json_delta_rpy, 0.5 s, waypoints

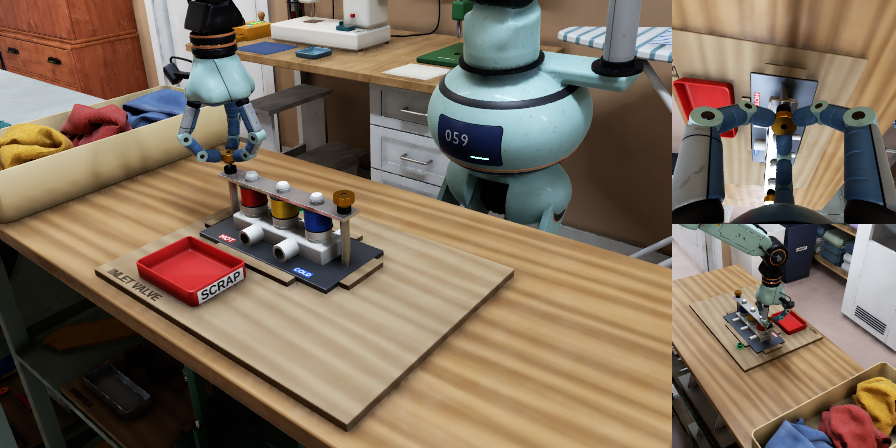R 582 -76 119, 0 1 -100, -94 35 0, 21, tips 0 -19 132, 16 9 132, -15 9 132. Base. Camera 1068 603 436, -64 -62 -46, -68 73 -4

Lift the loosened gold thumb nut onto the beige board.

{"arm": {"position": {"x": -4.3, "y": -1.3, "z": 16.0}, "rotation": {"roll": -0.5, "pitch": -0.5, "yaw": -4.7}, "grip": 0.05, "thumb": {"thumb_x": 0.0, "thumb_y": 4.5, "thumb_z": -3.0}, "index": {"index_x": -8.0, "index_y": -3.0, "index_z": -5.0}, "middle": {"middle_x": 7.0, "middle_y": -3.0, "middle_z": -4.0}}, "base": {"forward": -0.7, "left": -0.2, "turn_left": 0.0}}
